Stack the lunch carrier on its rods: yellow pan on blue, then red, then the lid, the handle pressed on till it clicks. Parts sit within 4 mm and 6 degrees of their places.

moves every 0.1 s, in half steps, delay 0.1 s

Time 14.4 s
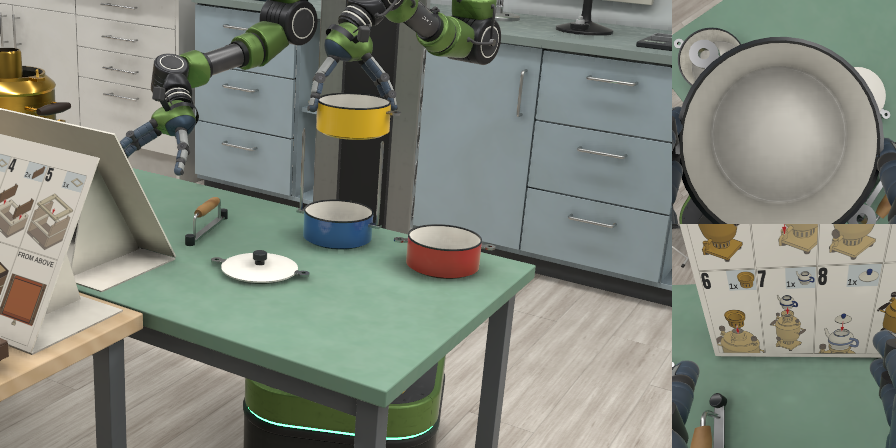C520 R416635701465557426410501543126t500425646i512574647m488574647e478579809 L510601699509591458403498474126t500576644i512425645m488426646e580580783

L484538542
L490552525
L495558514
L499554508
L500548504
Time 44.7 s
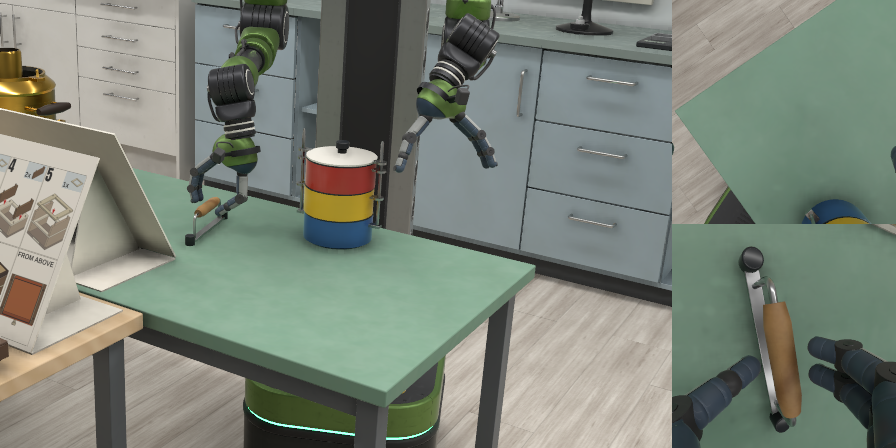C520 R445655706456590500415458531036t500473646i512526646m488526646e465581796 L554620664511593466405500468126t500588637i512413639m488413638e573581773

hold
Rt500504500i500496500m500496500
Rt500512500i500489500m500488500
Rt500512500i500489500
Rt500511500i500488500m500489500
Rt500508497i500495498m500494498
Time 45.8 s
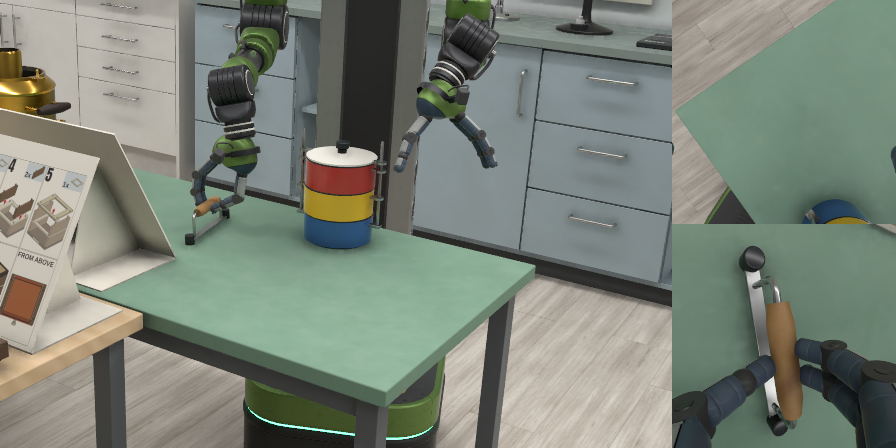C520 R445655706456590500415458531013t500486644i512516646m488517646e465581796 L554620664511593466405500468126t500588637i512413639m488413638e573581773

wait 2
R500496502 L500496502
R500484502e500486500 L500486502e500486500
R500468502e500470500 L500468502e500470500
R500450502e500454500 L500450502e500454500
R500434502e500446500 L500434502e500446498
R500430502e500442500 L500430502e500442498
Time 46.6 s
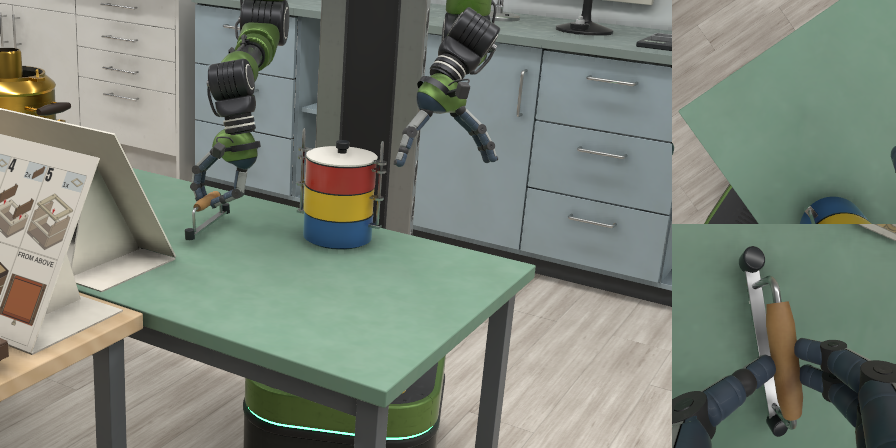C520 R445651706456590500415458531013t500486644i512516646m488517646e465575796 L554615664511593466405500468126t500588637i512413639m488413638e573575773

R500432502e500440500 L500434502e500440498
R500436502e500440500 L502436502e500440498
R500438500e500440498 L502440502e500440500
R500438500e500440498 L500438502e500440500
R500440500e500440498 L500440502e500440500
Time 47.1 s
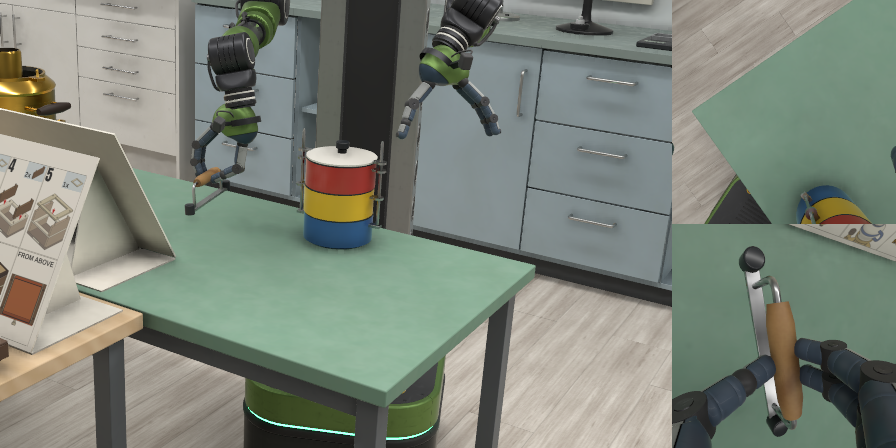C520 R445638706456590500415458531013t500486644i512516646m488517646e465564796 L554603664511593466405500468126t500588637i512413639m488413638e573564773

R500440502t500527486m500473487e500440498 L500440502e500440500
R500442502e500440500 L500442502e500440500
R500446502e500440498 L500448502e500440500
R500460502e500448496 L500460502e500448502
hold
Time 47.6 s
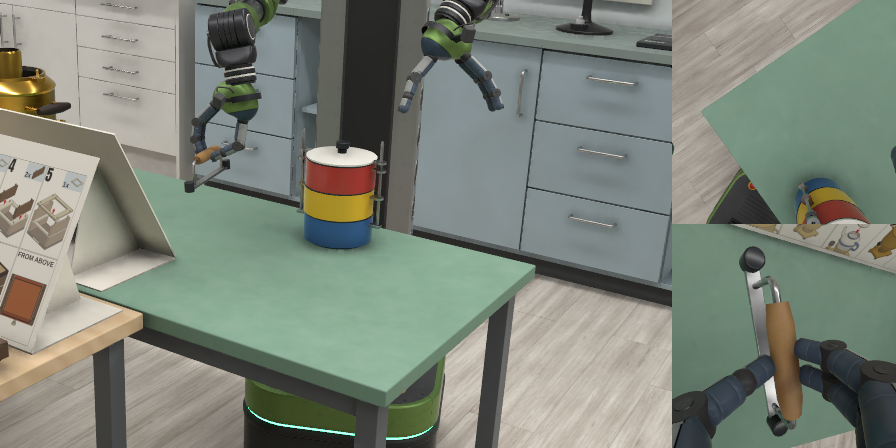C520 R445627706456590500415458531013t500486644i512515646m488517646e465553796 L554592664511593466405500468126t500588637i512413639m488413638e573552773

hold
hold
hold
R510486503500492500500
R522476502500482502500
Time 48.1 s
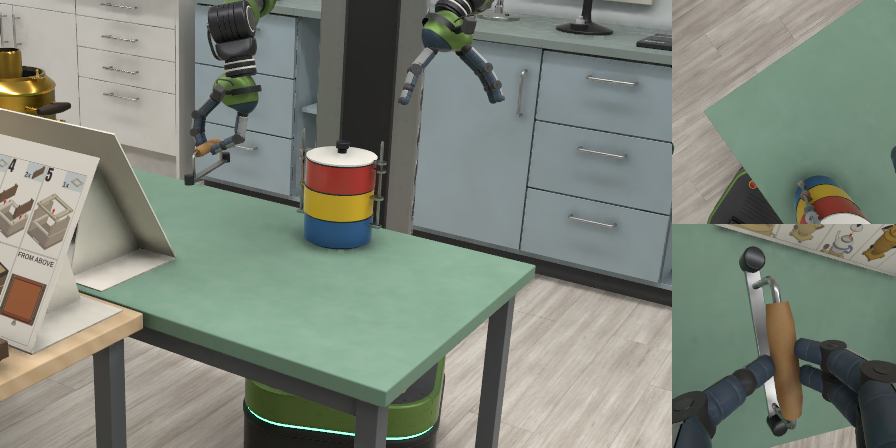C520 R445625706456590500415458531013t500486644i512515646m488517646e465551796 L554590664511593466405500468126t500588637i512413639m488413638e573550774

R536462503498468502500
R546454502498460502500
R550446501498454500500
R552444501500452500500
R553442503500450502500
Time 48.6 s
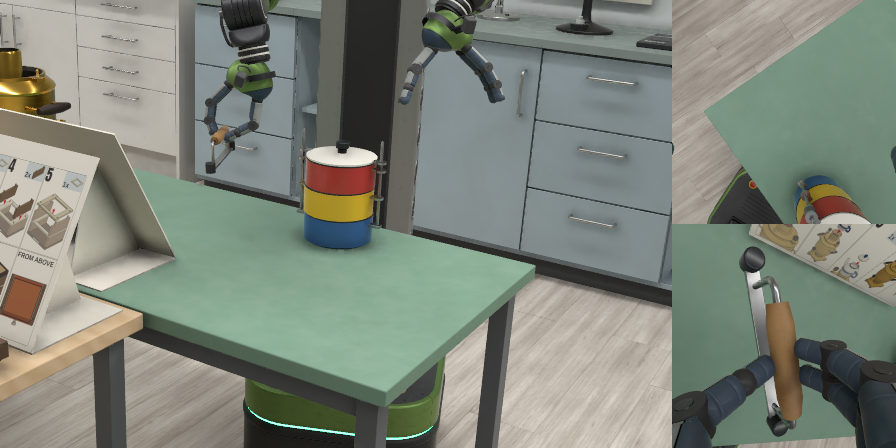C520 R453617706457589488410457509013t500486644i512515646m488517646e465550800 L554590664511593466405500468126t500588637i512413639m488413638e573550773

R554442501500450502500
R554442501500450502500
R554444501500450502500
R555444503500450502500
R553444503500450500500
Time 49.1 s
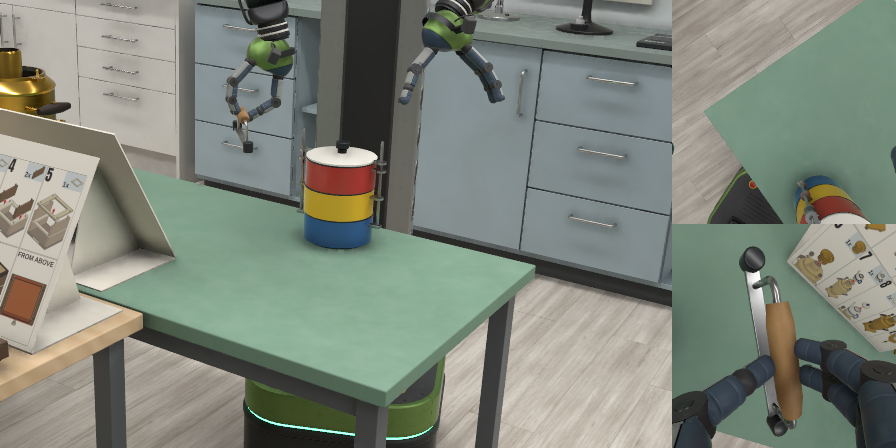C520 R465605705462589473413456476013t500486644i512515646m488517646e465550802 L554590664511593466405500468126t500588637i512413639m488413638e573550773

R554444501500450500500
R556446501500450500500
R562452500500450502500
R570460500500452502500t500526486i500477489m500472486
R582470499500452502500
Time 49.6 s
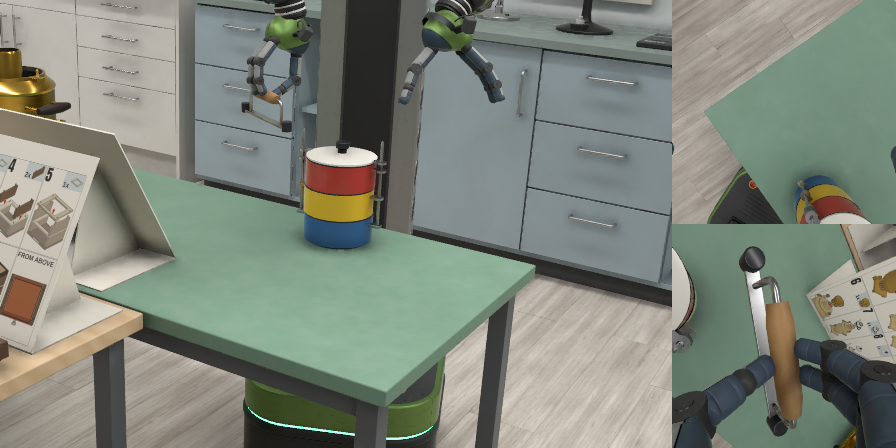C520 R477596705473588462426455449013t500486644i512515646m488517646e464550802 L554590664511593466405500468126t500588637i512413639m488413638e573550773

R590480500500454500500
R600492499500456500500
R606500498500458500500
R612506498500458500500
R610510498500460500500
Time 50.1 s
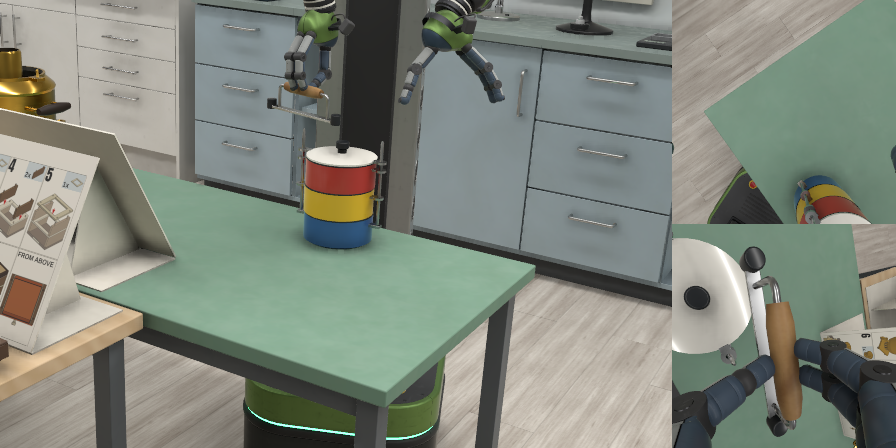C520 R494595704483588456442455432013t500485644i512515646m488517646e465550797 L554590664511593466405500468126t500588637i512413639m488413638e573550773

R598510499500466500500
R578508499500472500500
R550504499
R526500502
R510500503
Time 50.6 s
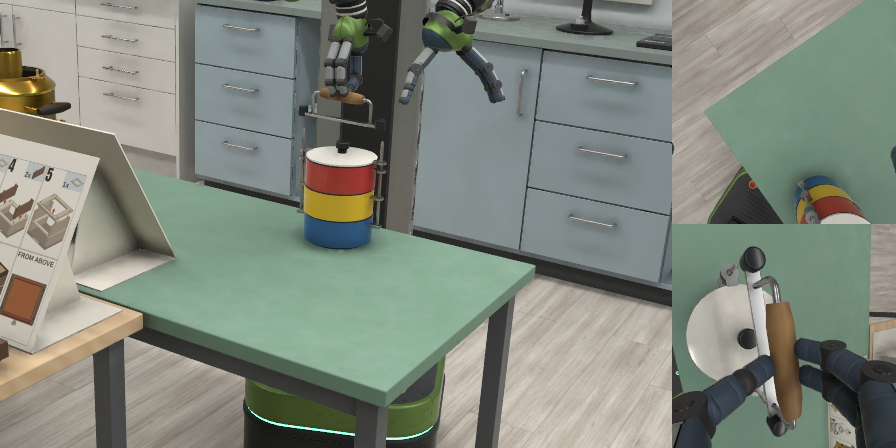C520 R509597703490588454455455423013t500485644i512515646m488517646e467550792 L554590664511593466405500468126t500588637i512413639m488413638e573550773

hold
hold
hold
R498510502498496498500
R498522504496492498500
R496532504
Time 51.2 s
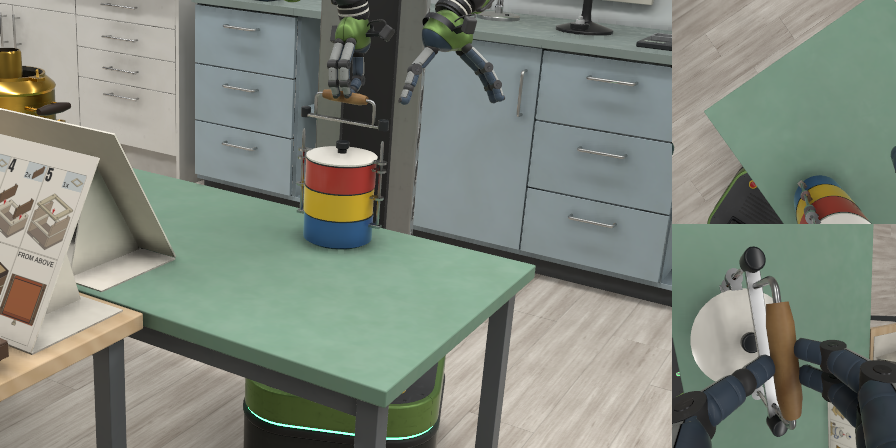C520 R509598703492588453456454423013t500485644i512515646m488517646e467550792 L554590664511593466405500468126t500588637i512413639m488413638e573550773

R497532506498494500500
R498528504t500526487m500472485
R498524504
R500522502
R500520502
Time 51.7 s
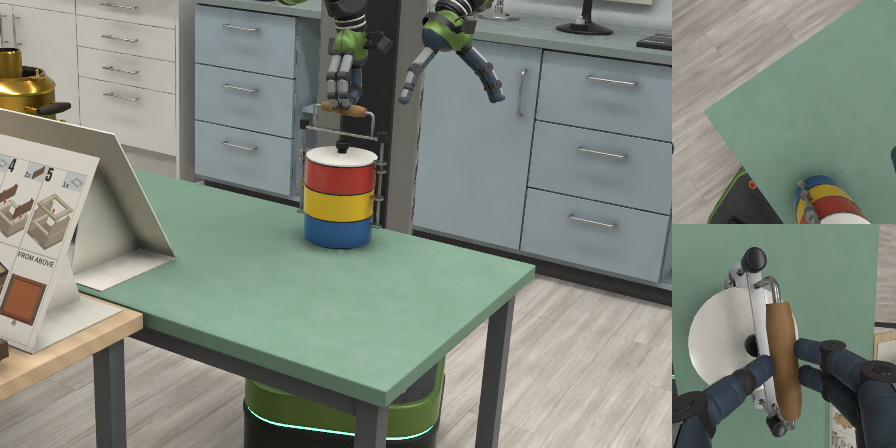C520 R509604704493587452458454422013t500485644i512515645m488516646e466550794 L554590664511593466405500468126t500588637i512413639m488413638e573550773

R500514502
hold
hold
hold
hold
hold
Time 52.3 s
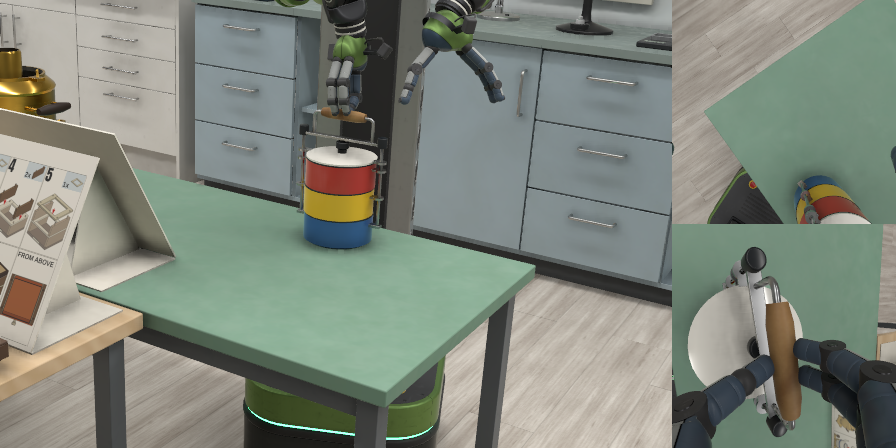C520 R509606704493587452458454422013t500485644i512515645m488516646e466550794 L554590664511593466405500468126t500588637i512413639m488413638e573550773

R500506502
R500512502
R500518502
R498522502
R498524502
R498526502t500528484i500477490m500475489
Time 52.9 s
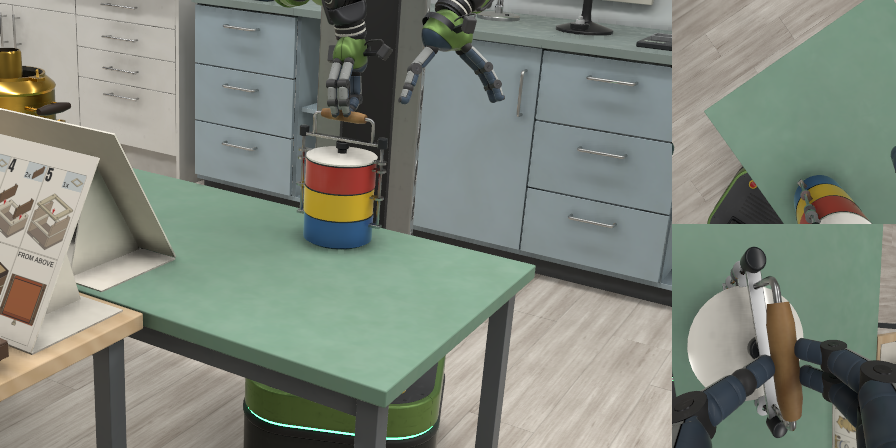C520 R509606704493587451458453422013t500486644i512516645m488517646e466550794 L554590664511593466405500468126t500588637i512413639m488413638e573550773

R498526502
hold
hold
R498520500
R498512500
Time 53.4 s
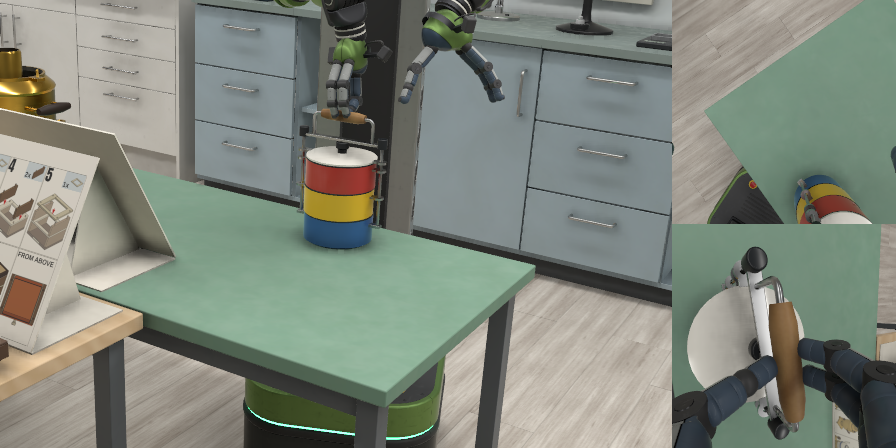C520 R509607704493587450458452423013t500488643i512517645m488518646e466550794 L554590664511593466405500468126t500588637i512413639m488413638e573550773

R498506500
R498498500
R498492500
R498490500
hold
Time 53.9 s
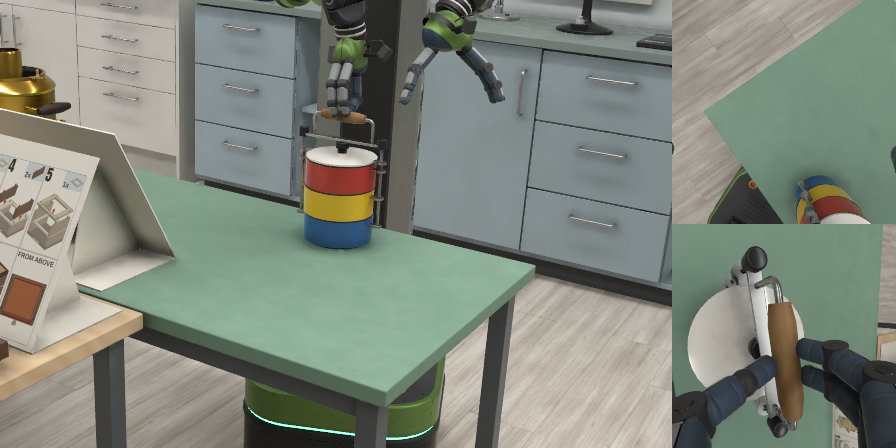C520 R509606704493587452458454422013t500486643i512516645m488517646e466551794 L554590664511594466405500468126t500588637i512413639m488413638e573551773

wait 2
Ri500478491m500476490
hold
Rt500522489i500483494m500482493
R500498502t500508497i500494498m500493498
Rt500499500i500501500m500501500
Rt500498500i500502500m500502500
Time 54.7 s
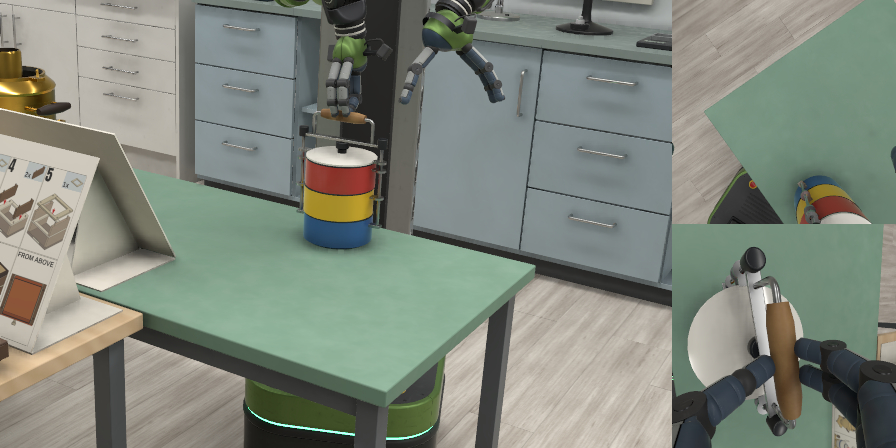C520 R509606703493587452458454422016t500484644i512516646m488517647e466550794 L554590664511593466405500468126t500588637i512413639m488413638e573550773

R501496506t500498500i500503500m500503500
R501480514t500497500i500504500m500504500
R501462528t500486500i500512500m500512500
R495446551t500478501i500520500m500519500
R484440572t500473501i500526500m500525500
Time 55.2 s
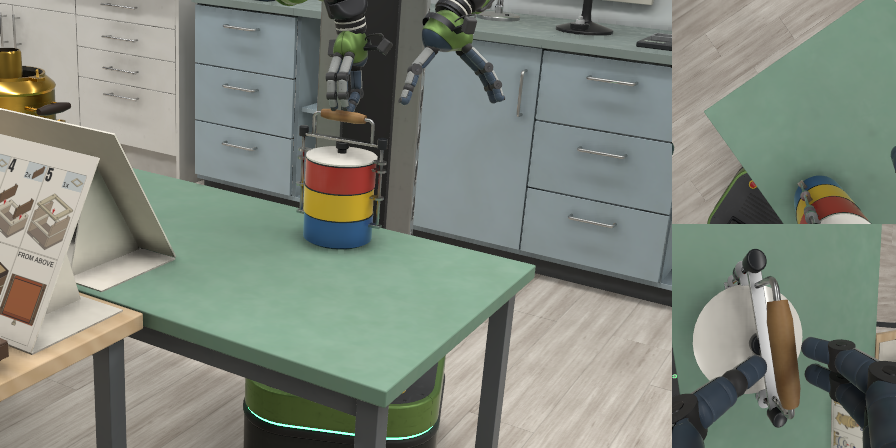C520 R509602706493587452458454422041t500470645i512528646m488529647e465550796 L554590664511593466405500468126t500588637i512413639m488413638e573550773

R472448587t500473500i500528500m500527499
R464460592t500474500i500527500m500526500
R465474581
R470484565
R482490540
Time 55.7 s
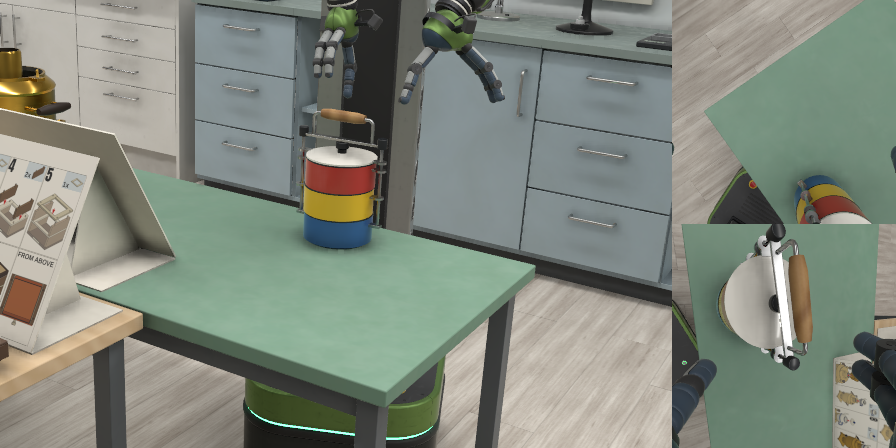C520 R503594723493587452458454422108t500437646i512562647m488562647e458549809 L554590664511593466405500468126t500588637i512413639m488413638e573550773

R490494521
Rm500501499
hold
hold
hold
hold
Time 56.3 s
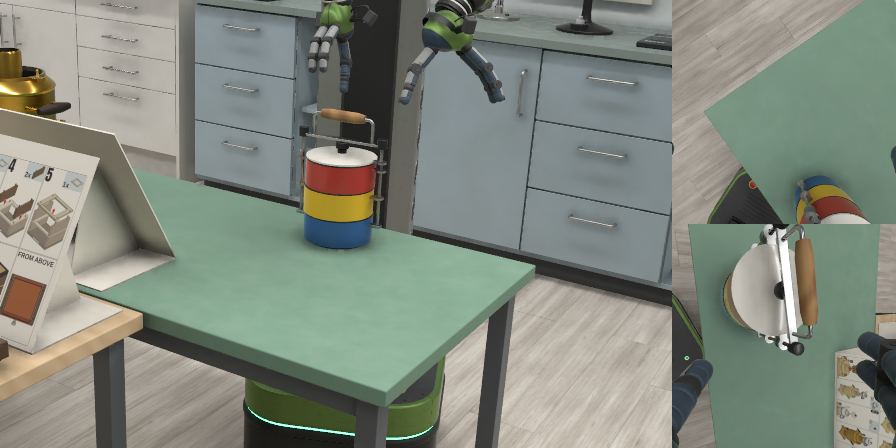C520 R502593724493587452458454422109t500436646i512563647m488563646e456549811 L554590664511593466405500468126t500588637i512413639m488413638e573550773

hold
R500502504
hold
hold
hold
hold
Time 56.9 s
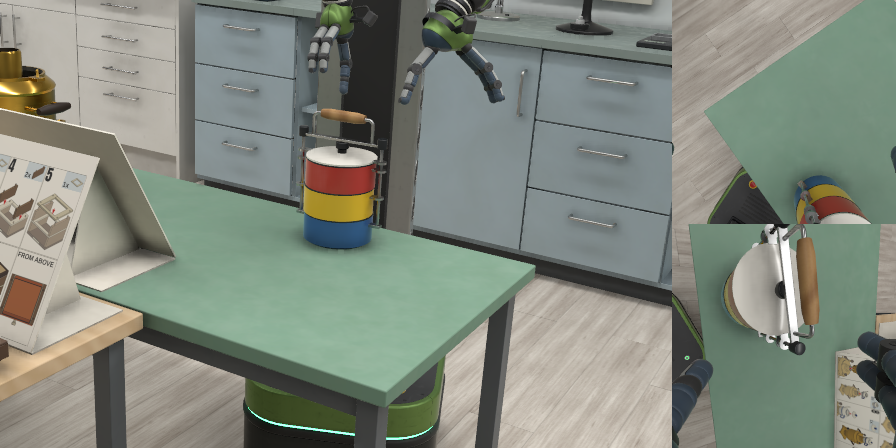C520 R502594725493587452458454422109t500436646i512563647m488563646e456549812 L554590664511593466405500468126t500588637i512413639m488413638e573550773

hold
hold
hold
hold
hold
